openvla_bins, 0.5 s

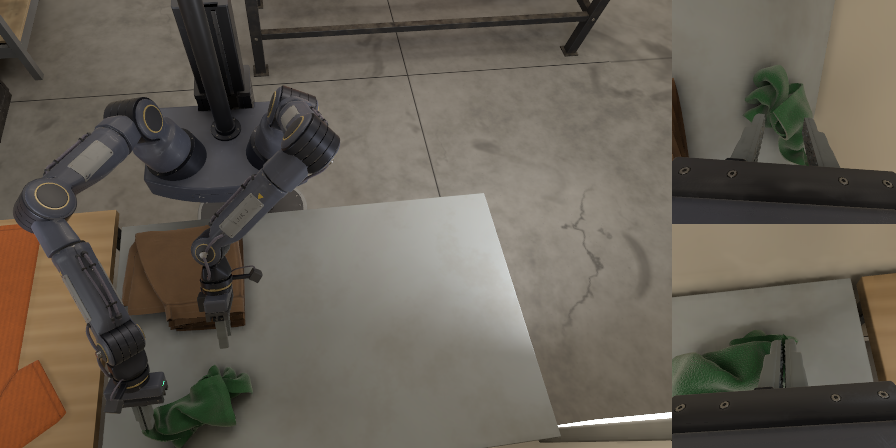R -413 434 981, 4 90 44, -99 9 -8, 3. L -255 260 1032, 6 95 32, 11 31 -94, 40. Base. Camera 1998, 4 -44 -89

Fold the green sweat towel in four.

132 122 119 126 137 132 2 130 125 128 128 128 128 94 128 128 128
